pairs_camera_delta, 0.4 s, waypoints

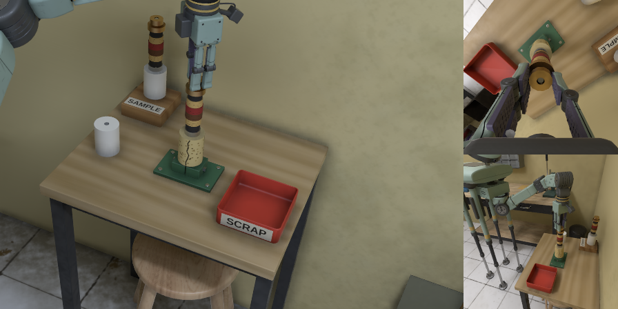R -70 -159 1215, -10 77 64, -45 -61 66, 30. Camera 920, 10 -76 -64

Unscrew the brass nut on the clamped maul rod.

rotation rx=+5.8 ry=-42.4 rz=-35.2 grip=-8
